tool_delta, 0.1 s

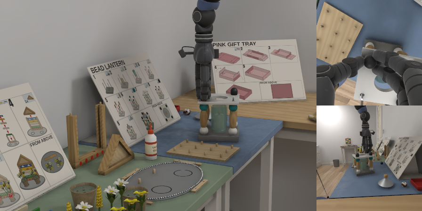R 149 373 1764, 0 100 0, 3 0 100, 13, tips 0 -20 176, 15 16 177, -15 16 178. Base. Camera 538, 0 23 97, 100 2 0

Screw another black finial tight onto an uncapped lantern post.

R502501500500500550487t500525489i500483493m500480492
